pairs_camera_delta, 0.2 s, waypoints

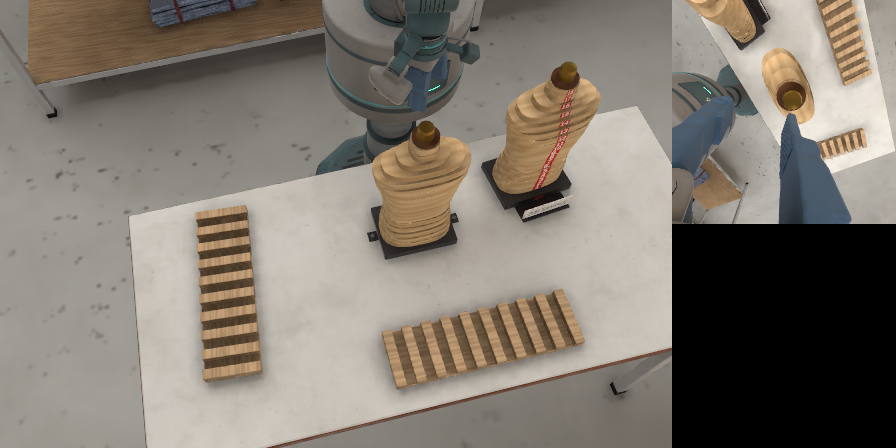R 143 -212 1079, 5 48 88, -51 77 -39, 60. Base. Camera 1283, -5 -48 -88

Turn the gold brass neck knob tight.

position x=-9 y=-40 z=+5 rotation rx=+0.3 ry=-0.1 rz=+0.0 | base forward=+0 left=+0 turn_left=+0.0
